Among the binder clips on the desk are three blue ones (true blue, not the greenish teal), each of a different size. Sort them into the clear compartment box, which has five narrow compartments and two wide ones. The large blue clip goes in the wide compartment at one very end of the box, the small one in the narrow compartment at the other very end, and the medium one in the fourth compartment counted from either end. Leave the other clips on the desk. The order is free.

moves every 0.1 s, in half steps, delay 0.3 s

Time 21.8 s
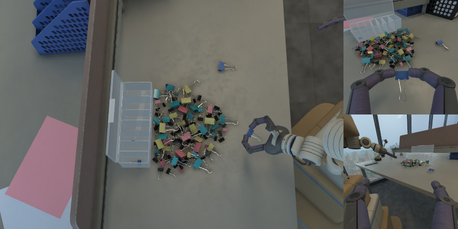C569 R611858445422507437438512578126t500426646i500574647e708827464 L527862371425551541548500588021t500521630i500483631e623822305

L393490510501482504500t500497498i500504498
L395490510499482502500t500496498i500505498
L393488511500480500500i500506498
L395488512501480498500
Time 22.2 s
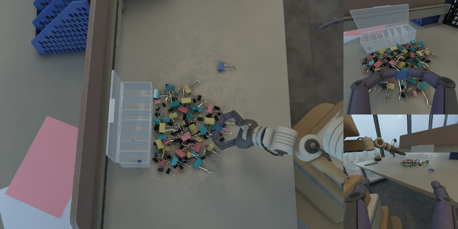C569 R611858445422507437438513578126t500426646i500574647e708827464 L504860373417547531535500594021t500521630i500483631e608835319

L393490511499482496500
L393490510498482493500
L393488510498480493500e392490567
L395488510498482493500
